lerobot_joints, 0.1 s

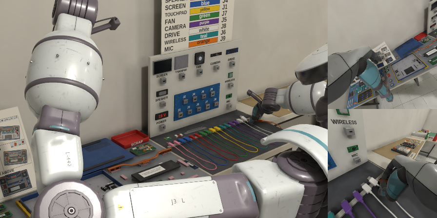R joints 110 61 -97 69 42 -45 112, 925 -650 1, 45 13 -88, 39 -92 7, 0, tips 24 44 133, 27 70 136, 9 54 90. L joints 131 77 -56 110 87 -98 30, 609 461 482, 0 0 -100, -100 0 0, 119, tips 21 14 152, 30 -130 154, 6 -130 154. Torso joints 375. Base. Camera -397 959 887, 72 -58 -38, -63 -78 1
{"right_j1.pos": 109.7, "right_j2.pos": 60.6, "right_j3.pos": -97.3, "right_j4.pos": 69.3, "right_j5.pos": 41.6, "right_j6.pos": -45.2, "right_j7.pos": 111.9, "right_grip.pos": 0, "right_thumb_x.pos": 24.5, "right_thumb_y.pos": 44.3, "right_thumb_z.pos": 132.6, "right_index_x.pos": 27.2, "right_index_y.pos": 70.1, "right_index_z.pos": 135.8, "right_middle_x.pos": 8.6, "right_middle_y.pos": 53.6, "right_middle_z.pos": 89.5, "left_j1.pos": 130.8, "left_j2.pos": 77.3, "left_j3.pos": -56.4, "left_j4.pos": 109.5, "left_j5.pos": 86.6, "left_j6.pos": -98.1, "left_j7.pos": 30.3, "left_grip.pos": 100, "left_thumb_x.pos": 21.5, "left_thumb_y.pos": 13.7, "left_thumb_z.pos": 151.9, "left_index_x.pos": 29.9, "left_index_y.pos": -129.7, "left_index_z.pos": 153.6, "left_middle_x.pos": 5.8, "left_middle_y.pos": -130.2, "left_middle_z.pos": 154.5, "t1.pos": 374.9, "forward.pos": 0.0, "left.pos": 0.0, "turn_left.pos": 0.0}

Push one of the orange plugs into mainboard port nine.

{"right_j1.pos": 109.7, "right_j2.pos": 60.6, "right_j3.pos": -97.3, "right_j4.pos": 69.3, "right_j5.pos": 41.5, "right_j6.pos": -45.2, "right_j7.pos": 112.0, "right_grip.pos": 0, "right_thumb_x.pos": 25.0, "right_thumb_y.pos": 50.2, "right_thumb_z.pos": 130.1, "right_index_x.pos": 28.7, "right_index_y.pos": 63.1, "right_index_z.pos": 132.3, "right_middle_x.pos": 8.6, "right_middle_y.pos": 53.8, "right_middle_z.pos": 85.6, "left_j1.pos": 130.8, "left_j2.pos": 77.2, "left_j3.pos": -56.4, "left_j4.pos": 109.5, "left_j5.pos": 86.6, "left_j6.pos": -98.1, "left_j7.pos": 30.3, "left_grip.pos": 100, "left_thumb_x.pos": 21.5, "left_thumb_y.pos": 13.7, "left_thumb_z.pos": 151.9, "left_index_x.pos": 29.9, "left_index_y.pos": -129.7, "left_index_z.pos": 153.6, "left_middle_x.pos": 5.8, "left_middle_y.pos": -130.2, "left_middle_z.pos": 154.5, "t1.pos": 374.9, "forward.pos": 0.1, "left.pos": -0.2, "turn_left.pos": 0.0}
